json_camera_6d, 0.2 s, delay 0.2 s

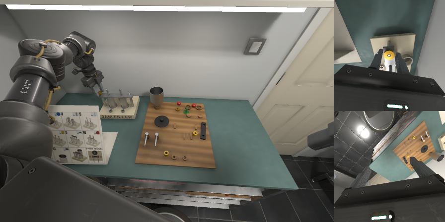R 249 68 150, -10 56 82, -83 -51 24, 110. L -413 -115 780, 0 69 72, 33 -68 65, 35. Base. Head 21 46. Camera 644, 0 -69 -72
{"right": {"position": [0.249, 0.068, 0.150], "rotation": [-0.554, 0.653, -0.517, -0.826, -0.509, 0.242], "gripper": 0.110}, "left": {"position": [-0.413, -0.115, 0.780], "rotation": [-0.943, -0.240, 0.230, 0.332, -0.682, 0.651], "gripper": 0.035}, "base": [0.000, 0.000, 0.000], "head": [0.371, 0.808]}

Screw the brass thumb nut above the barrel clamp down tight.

{"right": {"position": [0.249, 0.068, 0.150], "rotation": [-0.553, 0.653, -0.517, -0.826, -0.509, 0.242], "gripper": 0.110}, "left": {"position": [-0.413, -0.115, 0.780], "rotation": [-0.852, 0.378, -0.361, -0.523, -0.617, 0.589], "gripper": 0.035}, "base": [0.000, 0.000, 0.000], "head": [0.369, 0.807]}
